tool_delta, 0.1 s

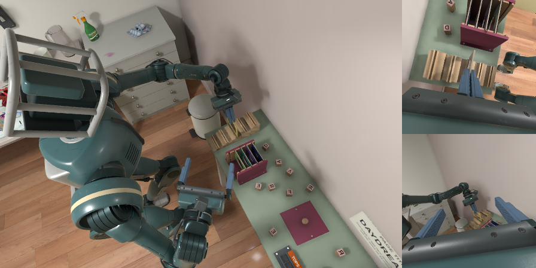R -61 619 267, 20 7 98, 98 -3 -20, 110. L 11 867 575, 18 89 -41, -91 -1 -41, 2. Base. Camera 988, -12 85 51, 99 13 0

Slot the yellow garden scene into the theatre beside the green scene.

R500500500 L516501470500500500499 B500500500
